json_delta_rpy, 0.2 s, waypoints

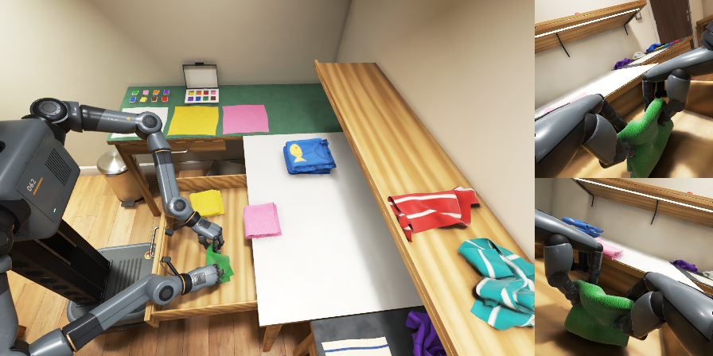R 565 -212 754, 25 37 -89, 96 2 28, 3, tips 17 32 124, 24 53 125, 6 49 125, -14 43 56. L 569 -134 766, 15 -33 -93, -91 33 -26, 7, tips 16 -23 124, 23 -47 124, 6 -47 124, -14 -43 56. Base. Camera 656 -577 1721, 14 62 -77, 99 -15 5

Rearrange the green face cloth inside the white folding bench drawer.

{"right": {"position": {"x": -16.4, "y": -7.6, "z": -10.0}, "rotation": {"roll": 0.0, "pitch": 3.0, "yaw": -0.1}, "grip": 0.00, "thumb": {"thumb_x": 4.9, "thumb_y": 41.1, "thumb_z": -20.2}, "index": {"index_x": -2.0, "index_y": -22.1, "index_z": -10.3}, "middle": {"middle_x": 0.0, "middle_y": -19.8, "middle_z": -13.1}, "ring": {"ring_x": 0.1, "ring_y": -0.3, "ring_z": 0.3}}, "left": {"position": {"x": -22.1, "y": -11.7, "z": -10.0}, "rotation": {"roll": 0.3, "pitch": 3.5, "yaw": 0.2}, "grip": 0.00, "thumb": {"thumb_x": 5.5, "thumb_y": -42.6, "thumb_z": -17.6}, "index": {"index_x": -1.9, "index_y": 19.4, "index_z": -10.0}, "middle": {"middle_x": 0.0, "middle_y": 17.0, "middle_z": -11.7}, "ring": {"ring_x": 0.3, "ring_y": 1.6, "ring_z": 1.5}}, "base": {"forward": -0.5, "left": 0.0, "turn_left": 0.0}}
